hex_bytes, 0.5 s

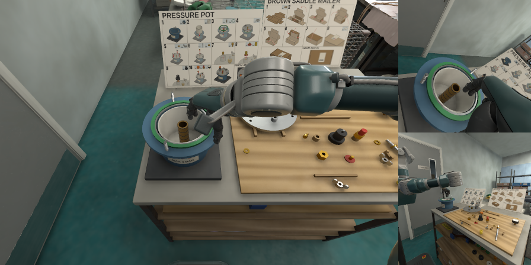R 14 358 301, -4 100 7, -61 -8 79, 83, tips 15 0 124, 23 97 126, 6 98 125, -10 40 66, -21 39 60. Base. Head 0 52. Camera 541, 0 79 62, 100 0 0

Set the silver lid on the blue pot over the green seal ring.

4338537CA82D7E0B9697A8018F28027FF71C8017FF70E800800800800800800800800800800800800
